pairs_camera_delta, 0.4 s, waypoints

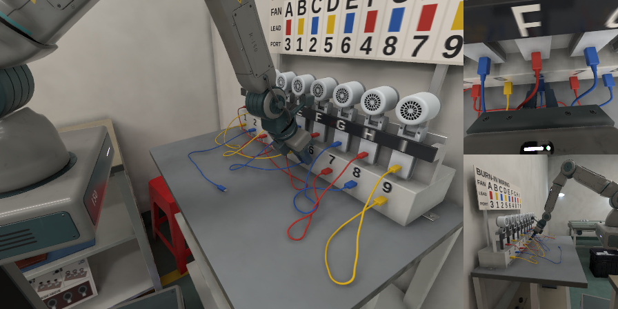R 200 10 648, 57 56 61, 47 38 -79, 15. Camera 1173, -7 -88 -46

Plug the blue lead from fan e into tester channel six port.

position x=-1 y=+0 z=-1 rotation rx=-0.1 ry=+0.0 rz=+0.1 grip=+11
